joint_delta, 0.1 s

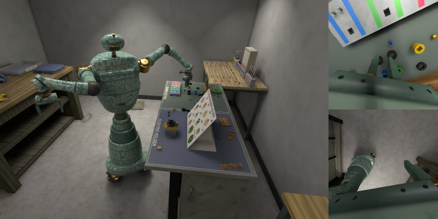R joints 92 -13 75 117 38 131 28, 320 -477 224, 0 0 -100, 0 -100 0, 110. L joints 62 129 -108 84 137 -61 -19, -3 718 80, -1 0 -100, -40 92 0, 24. Torso joints 383. Base. Camera 1501 -203 849, -78 34 -52, 40 92 1

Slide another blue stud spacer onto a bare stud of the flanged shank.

R499500500500501500500500 L538482445446516517489500 B500500500
